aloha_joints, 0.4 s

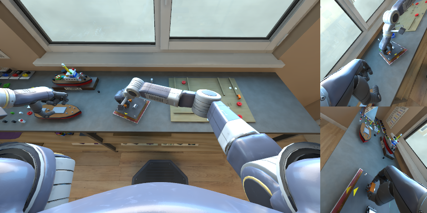R joints -11 64 -79 60 58 -48 5, 481 221 52, 4 1 -100, 41 91 2, 13, tips 14 27 124, 15 66 125, 7 45 63, -10 43 56, -22 42 51. L joints 102 64 -59 106 92 -94 -31, 344 420 232, 0 -1 -100, -88 48 0, 21, tips 17 -22 107, 17 -72 108, 6 -43 74, -10 -40 66, -21 -39 60. Torso joints 563. Base. Head 0 57. Camera 103 3 630, 54 0 -84, 0 -100 0
[1.783, 1.119, -1.027, 1.858, 1.603, -1.637, -0.534, 0.21, 0.017, -0.022, 0.107, 0.017, -0.072, 0.108, 0.006, -0.043, 0.074, -0.010, -0.040, 0.066, -0.021, -0.039, 0.060, -0.190, 1.119, -1.372, 1.042, 1.004, -0.834, 0.079, 0.14, 0.014, 0.027, 0.124, 0.015, 0.066, 0.125, 0.007, 0.045, 0.063, -0.010, 0.043, 0.056, -0.022, 0.042, 0.051, 0.563, 0.000, 0.000, 0.000, 0.000, 1.000]

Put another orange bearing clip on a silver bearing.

[1.784, 1.118, -1.028, 1.858, 1.602, -1.637, -0.535, 0.22, 0.017, -0.022, 0.107, 0.017, -0.072, 0.108, 0.006, -0.043, 0.075, -0.010, -0.041, 0.067, -0.021, -0.038, 0.059, -0.193, 1.133, -1.422, 1.084, 0.908, -0.833, 0.181, 0.00, 0.016, 0.037, 0.122, 0.016, 0.055, 0.122, 0.006, 0.045, 0.063, -0.010, 0.043, 0.056, -0.021, 0.041, 0.052, 0.564, 0.000, 0.000, 0.000, 0.000, 1.000]
